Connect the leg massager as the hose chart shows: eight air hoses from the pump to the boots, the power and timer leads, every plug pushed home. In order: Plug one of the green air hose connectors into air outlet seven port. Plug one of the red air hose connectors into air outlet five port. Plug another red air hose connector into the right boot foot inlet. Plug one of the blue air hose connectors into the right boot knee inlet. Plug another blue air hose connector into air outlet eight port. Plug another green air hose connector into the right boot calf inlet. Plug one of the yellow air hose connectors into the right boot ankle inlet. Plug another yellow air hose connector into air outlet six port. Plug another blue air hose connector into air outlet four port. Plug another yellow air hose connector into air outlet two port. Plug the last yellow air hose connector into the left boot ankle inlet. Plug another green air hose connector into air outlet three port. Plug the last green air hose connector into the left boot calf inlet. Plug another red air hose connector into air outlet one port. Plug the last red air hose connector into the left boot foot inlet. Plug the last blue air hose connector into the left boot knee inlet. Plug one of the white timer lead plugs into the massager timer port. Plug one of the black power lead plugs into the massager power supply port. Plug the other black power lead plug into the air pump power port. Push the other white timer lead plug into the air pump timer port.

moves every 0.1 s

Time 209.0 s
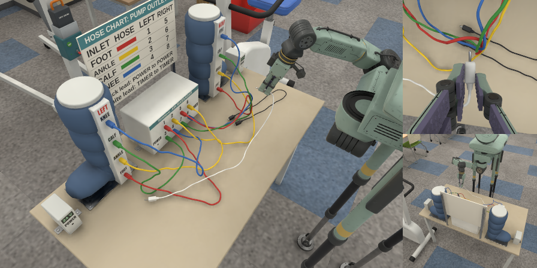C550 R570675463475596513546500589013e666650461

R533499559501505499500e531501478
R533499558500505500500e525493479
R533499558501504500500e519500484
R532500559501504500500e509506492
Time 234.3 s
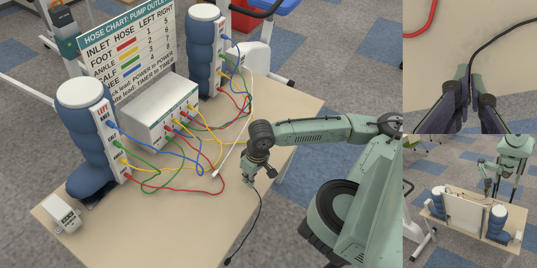C550 R548718382501600500574500567003e638651382

R488520483e488508511
R493512490
R496506495
hold
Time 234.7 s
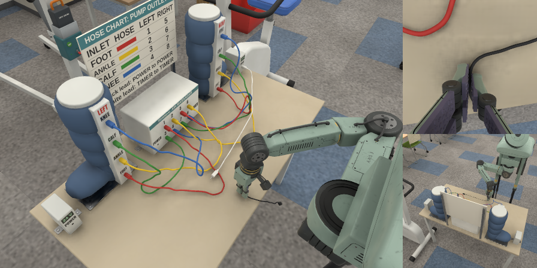C550 R545724377500600500574500567003e634653386

hold
hold
hold
hold
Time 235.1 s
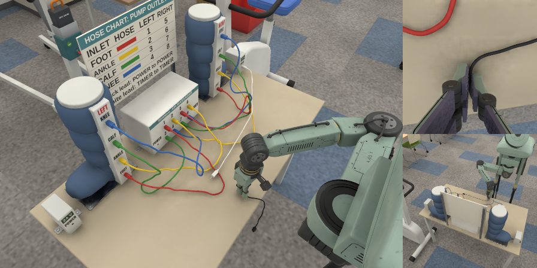C550 R545724377500600500574500567003e634654386

R500500501
hold
hold
hold
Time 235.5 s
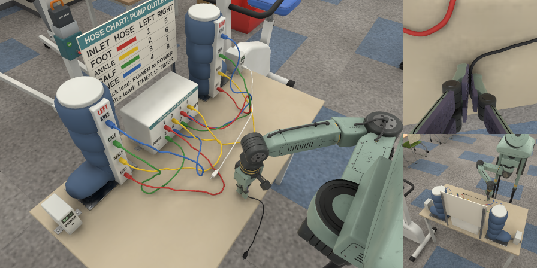C550 R545724377500600500574500567003e634654386

R500500500500501500540
R500500500500500500540
R500500500500500500540
R500500500500500500540
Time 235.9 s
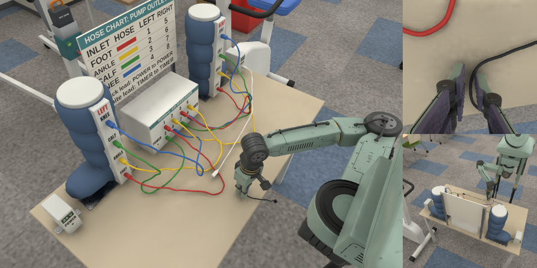C550 R545724377500600500575500567017e634654386

R500500500500500500533
hold
hold
hold
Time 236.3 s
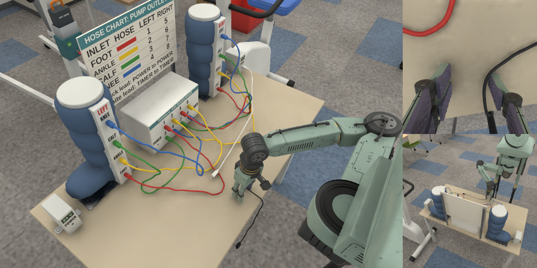C550 R545724377500600500575500567050e634654386

hold
hold
hold
hold
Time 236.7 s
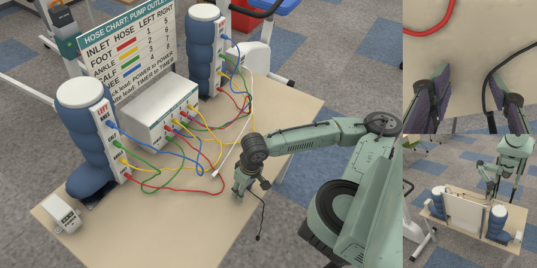C550 R545724377500600500575500567050e634654386

R499500501
R498500503
R495500506
R490499511
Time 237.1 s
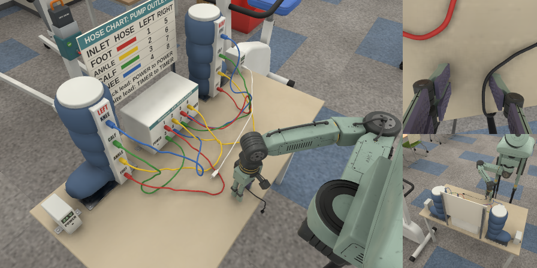C550 R544724378500600500575500567050e633654386

R488494512
R492483509
R496473505
R499465502e499481499
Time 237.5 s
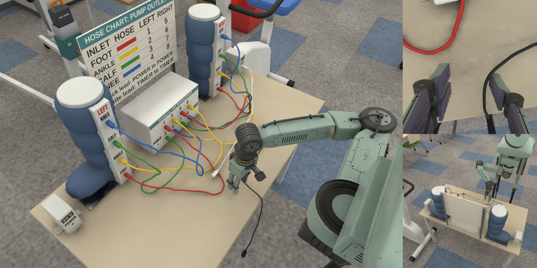C550 R540717382500600500575500567050e630651388

R499466500e502479498
R500476500e502485498
R500488500500500500500e501494499
R500496500
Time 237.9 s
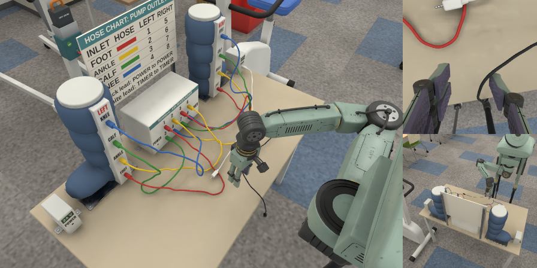C550 R540707382500600500575500567050e630645388

hold
R500500500
hold
hold
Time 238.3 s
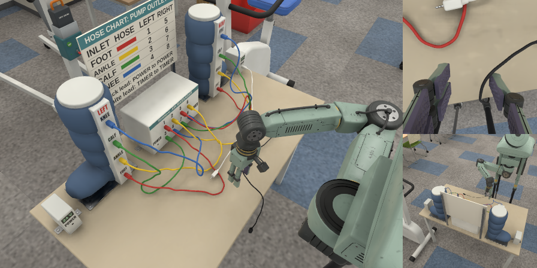C550 R540707382500600500575500567050e630645388

hold
hold
hold
hold
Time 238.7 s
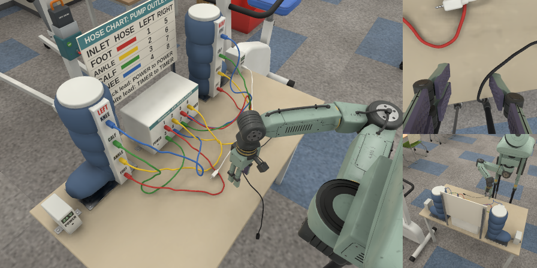C550 R540707382500600500575500567050e630645388

hold
hold
hold
hold
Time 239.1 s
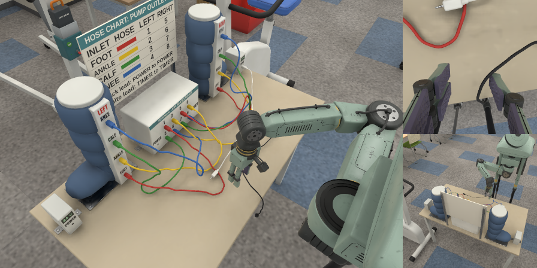C550 R540707382500600500575500567050e630645388

hold
hold
hold
hold
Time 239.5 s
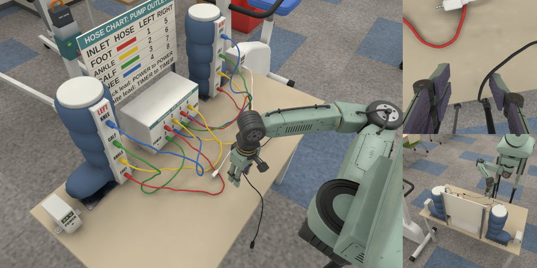C550 R540707382500600500575500567050e630645388

hold
hold
hold
hold
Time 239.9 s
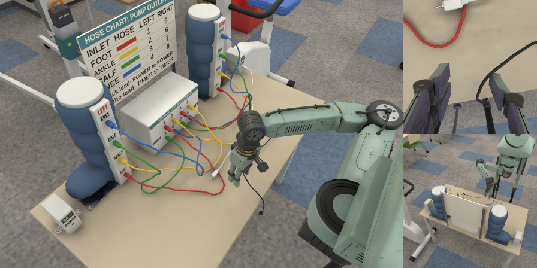C550 R540707382500600500575500567050e630645388

hold
hold
hold
hold
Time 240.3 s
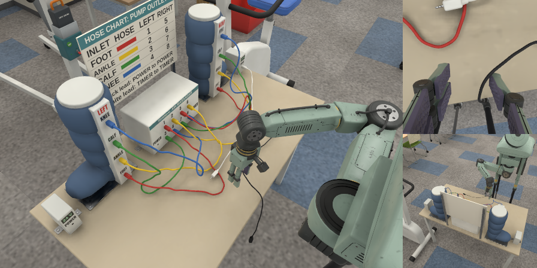C550 R540707382500600500575500567050e630645388

hold
hold
hold
hold
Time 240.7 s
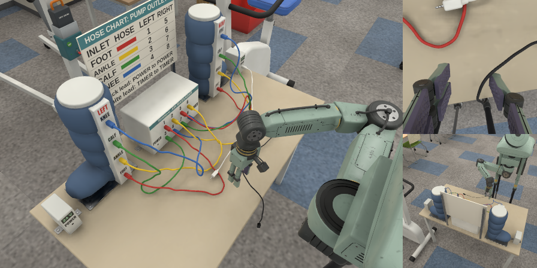C550 R540707382500600500575500567050e630645388

hold
hold
hold
hold
